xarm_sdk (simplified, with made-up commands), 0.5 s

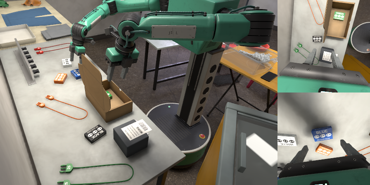R 691 -339 91, 25 2 -97, -9 100 0, 110. L 698 206 313, 15 -20 -97, -99 -3 -14, 50. Base. Camera 1004 778 744, -46 -64 -62, -83 55 5
right.set_servo_cartesian([691.0, -338.6, 91.4, 179.9, 14.5, -174.9])
right.set_gripper_position(850)
left.set_servo_cartesian([697.9, 206.1, 312.8, -171.6, -11.8, -90.0])
left.set_gripper_position(389)
base.move(0.0, 0.0, 0.0)

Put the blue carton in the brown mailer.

right.set_servo_cartesian([690.8, -338.3, 79.2, 179.9, 14.5, -174.9])
left.set_servo_cartesian([697.6, 206.2, 313.4, -171.6, -11.8, -90.0])
